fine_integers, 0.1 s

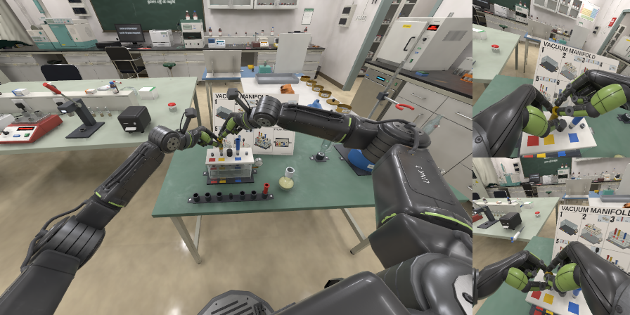R 593 -136 212, 17 62 -77, 96 -27 0, 0, tips 15 38 124, 16 56 126, 6 44 75, -10 41 66, -21 39 60. L 596 -126 176, -9 -77 -63, -99 10 2, 4, tips 15 -32 125, 16 -58 126, 6 -45 65, -10 -42 57, -22 -42 52. Base. Head -19 42. Camera 102 -28 548, 70 -24 -67, -32 -95 0
59300,-13582,21175,-20895,-15750,-7569,0,1495,3760,12431,1619,5629,12577,621,4357,7469,-974,4051,6583,-2066,3901,5973,59605,-12615,17598,15943,-17517,7420,395,1537,-3227,12464,1577,-5766,12615,643,-4477,6469,-1050,-4185,5729,-2164,-4166,5186,0,0,0,-3294,7327

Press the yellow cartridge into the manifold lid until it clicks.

59222,-13625,20347,-20889,-15743,-7579,0,1486,3764,12390,1620,5599,12596,619,4353,7398,-984,3983,6620,-2034,3901,5986,59623,-12686,17367,15952,-17518,7402,13,1574,-4036,12264,1698,-4958,12373,637,-4423,6478,-1070,-4206,5713,-2118,-4168,5171,-6,-10,0,-3286,7327
